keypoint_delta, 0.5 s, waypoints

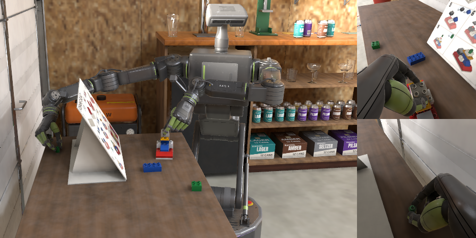R -460 620 1545, 50 80 -34, -57 1 -82, 4, tips 15 32 124, 16 58 125, 6 44 68, -10 40 60, -21 40 54. L -37 548 1560, -57 82 -2, -1 2 100, 16, tips 16 -25 125, 15 -66 125, 7 -45 63, -10 -43 56, -22 -41 51. Base. Camera 1382, 1 31 95, 100 -2 0

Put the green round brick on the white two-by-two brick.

R501499499497500497502500504t501510497i502490497m500500496r499502497l500501498 L499503500501500485501501516t500488498i502513496m500500500r500500500l500500500 B500500500
